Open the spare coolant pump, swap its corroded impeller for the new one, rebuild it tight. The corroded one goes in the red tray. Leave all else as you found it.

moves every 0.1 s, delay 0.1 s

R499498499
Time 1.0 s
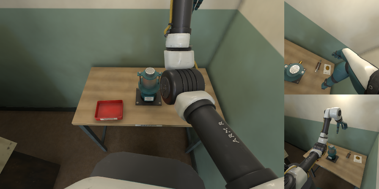C554 R543560381500600500513500599096t515488623i521606624m504606625r487607622l472604602e530572308 E508554

B499500504
B497501513
B493502526
B490503539
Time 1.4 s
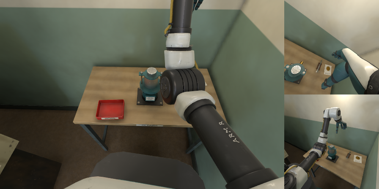C554 R543560381500600500513500599096t515488623i521606624m504606625r487607622l472604602e529572308 E508554

R496498497 B487503552
B485504561
B482504570
B481505576
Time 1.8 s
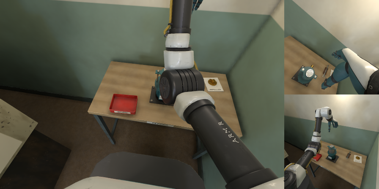C554 R542560381500600500513500599096t515488623i521606624m504606625r487607622l472604602e529572308 E508554

B480505580
B480505579
B481504576
B482504573
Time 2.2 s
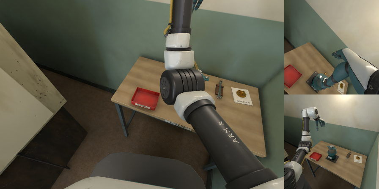C554 R543560381500600500513500599096t515488623i521606624m504606625r487607622l472604602e530572309 E508554

B483504568
B485504559
B488503546
B491502535
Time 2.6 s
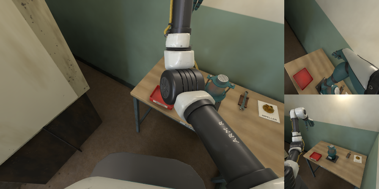C554 R543560381500600500513500599096t515488623i521606624m504606625r487607622l472604602e530572309 E508554

B495501522
hold
hold
hold
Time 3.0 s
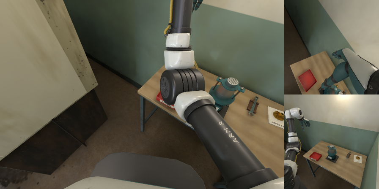C554 R543560381500600500513500599096t515488623i521606624m504606625r487607622l472604602e530572309 E508554

hold
hold
hold
hold
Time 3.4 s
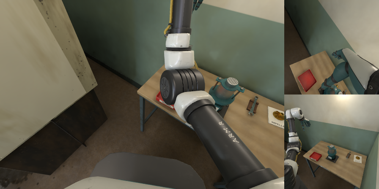C554 R543560381500600500513500599096t515488623i521606624m504606625r487607622l472604602e530572308 E508554

hold
hold
E497500
E479500
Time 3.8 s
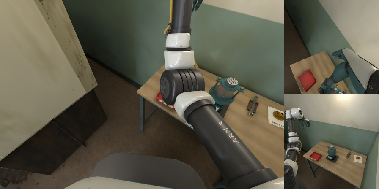C554 R542560381500600500513500599096t515488623i521606624m504606625r487607622l472604602e529572308 E508554

E449500
E414500
E386500
E374500
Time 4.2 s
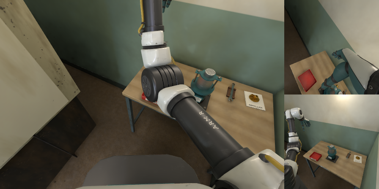C554 R499560386500600500484500599096t515488623i521606624m504606625r487607622l472604602e507572313 E492554

E380500
E403500
E439500
hold
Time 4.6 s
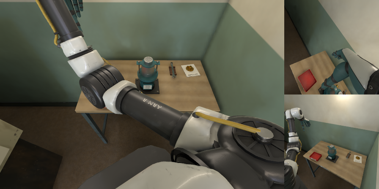C554 R434560369500600500444500583096t515488623i521606624m504606625r487607622l472604602e472572306 E466554

hold
hold
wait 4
Ri499500500m500493500r500499500
Ri497500500m500467494r500480501l501492504
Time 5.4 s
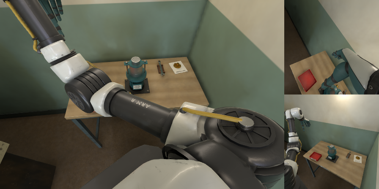C554 R428560366500600500440500580096t515488623i521606624m504606625r487607622l472604602e469572305 E464554

Ri495500500m501445473r501448487l503463506
Ri495500500m502450457r502438457l507439486
Rm502473461r502459447l506447460
Rl504474456
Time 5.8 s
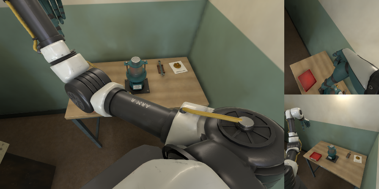C554 R428560366500600500440500580073t515488623i516605624m505547591r489544593l477551600e469572305 E464554

Rm501497492r501499488l500497474
Rm500499495r500500498l500500492
Rm500500496r500500498l501500498
Rr500500496l501500496
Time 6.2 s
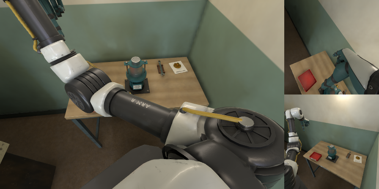C554 R428560366500600500440500580071t515488623i515605624m506543576r490540570l478539563e469572305 E464554

Rr500500498l500501497
Rr500500498l500500498
R502501501t500509502i500485502l500500499
R508508508499502501500t500512501i500483498
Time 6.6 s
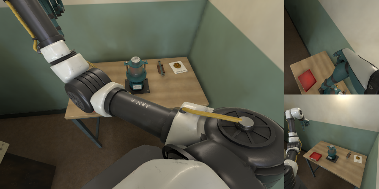C554 R428560366500600500440500580071t515488623i515605624m506543574r490540566l479539560e469572305 E464554

R516516516498504502500t500513501i500485496
R523523523498505503500t500510497i501487484
R528528527498505503500t500510492i501489485
R533530529498506503500t500512484i501490489
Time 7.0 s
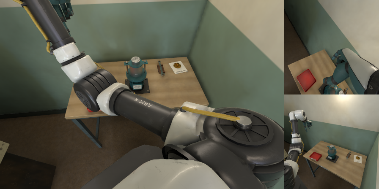C554 R434567373497600497444501583042t515504623i516580614m506543574r490540566l479539560e476579310 E464554

R536531528498507503500t500510485i501491496
R538530526499507502500t501511490i501494500
R539529524499506502500t501511496i500495500
R541528522499506502500t501510499i500496500
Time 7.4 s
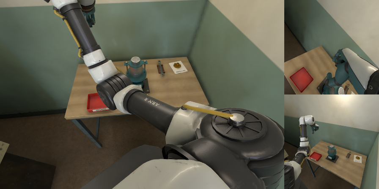C554 R448580384493600495452501588023t516519607i517570608m506543574r490540566l479539560e488589317 E464554

R542527520500506501500t500502500
R543526518501506501500t500499500i500498500
R546526516501505500500t500501500
R548525514501505500500t501503499
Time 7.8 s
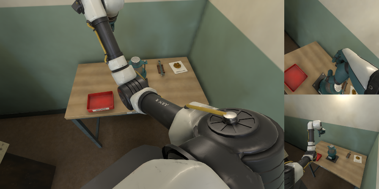C554 R465591392491600496459500591017t517524607i517567608m506543574r490540566l479539560e503599321 E464554

R550523512501504499500i501496499m500500499
R551521509501504499500t500501500i500499500m500501500
R552518506502503498500t500501500m500500501
R552516503502502497500i500502500m500500501
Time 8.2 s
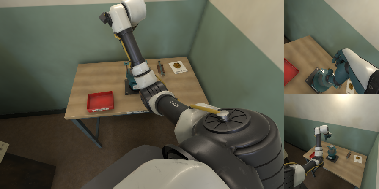C554 R484601398492600497464500593013t517527606i518565608m506544574r490540566l479539560e524607323 E464554

R551513500502501496500i500501500
R549511496501501496500
R543508494501500496500
R532505493501499496500
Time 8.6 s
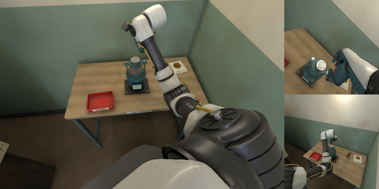C554 R504607398497600500466499594013t517528606i518567608m506543575r490540566l479539560e547609322 E464554

R521502493
R509500495500499498500
hold
hold
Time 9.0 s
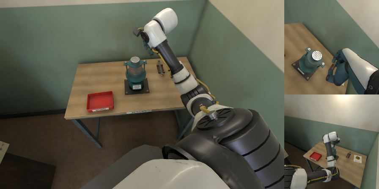C554 R511608396500600500464500593013t517528606i518567608m506543575r490540566l479539560e556607321 E464554

hold
hold
hold
hold
hold
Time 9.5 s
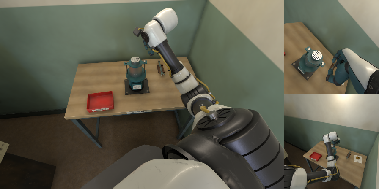C554 R511608397501600500464500593013t517528606i518567608m506543575r490540566l479539560e556607321 E464554

hold
hold
hold
R499497498
R499496498
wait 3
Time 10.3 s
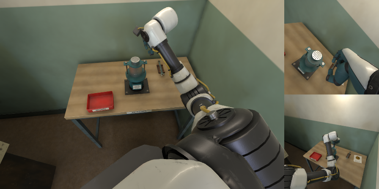C554 R511607396501600500464500593013t517528606i518567608m506543575r490540566l479539560e556607321 E464554

R502498506500501501500t500501500
R504500513499501502500t501506498i501494498m500500498r500501499l500500499
R506509519499502503500t500503500i500496500m500500499r500501500l501500500
R507522519499503504500t501507497i501493497m500500499r500500499l500500499
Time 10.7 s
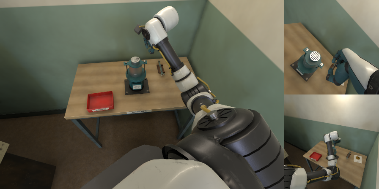C554 R512609401498600499465500594007t518531605i518563607m506543573r490540565l479539559e556606322 E464554

R506534515499505506500t500500501i500500501m500500501r500500501l500500501
R504540509499505506500t500504499i501494498m500500499r500500499l500500499
R502538503499504505500t500497502i500502502m500500501r500500501l500500501
R500530500
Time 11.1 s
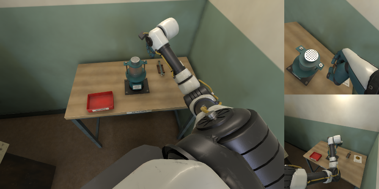C554 R514623406491600497471500596002t518534605i519559606m506543573r490540565l478539559e559609318 E464554

R499520499500501501500t500497501
R499513499i499502500
hold
hold
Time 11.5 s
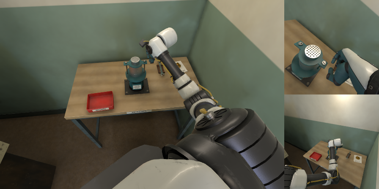C554 R514630406490599497472500596007t518531606i518563608m506543574r490540566l478539560e559611316 E464554

hold
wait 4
R495499492
R488500485
R478501483
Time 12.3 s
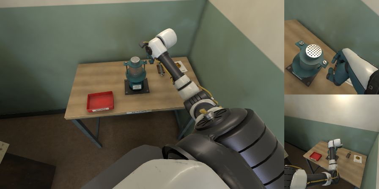C554 R512630403490599497472500596007t518531606i518563607m506543574r490540566l478539560e558612315 E464554

R472499488
R476499500i500499500
R485499510i501495499
R507499515
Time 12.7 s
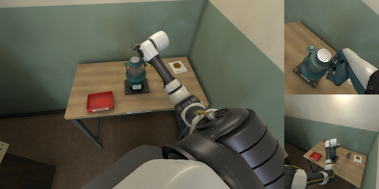C554 R504631403490599497472500596007t518531606i518563608m506543574r490540566l478539560e548615315 E464554

R523498511i500499500
R525498498
R517499487
R495499483t497502500
